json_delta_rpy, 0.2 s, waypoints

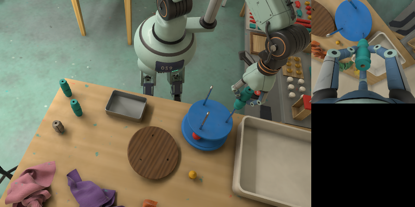R 445 170 324, -2 -1 -100, 14 99 -2, 26, tips 0 -21 146, 18 10 146, -18 10 146. Base. Camera 828 -226 962, -51 12 -85, 13 99 6

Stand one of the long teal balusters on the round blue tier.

{"arm": {"position": {"x": 0.0, "y": 0.0, "z": -28.0}, "grip": 0.08, "thumb": {"thumb_x": 0.0, "thumb_y": 9.0, "thumb_z": -3.9}, "index": {"index_x": -12.9, "index_y": -7.8, "index_z": -6.9}, "middle": {"middle_x": 12.1, "middle_y": -6.2, "middle_z": -5.3}}}
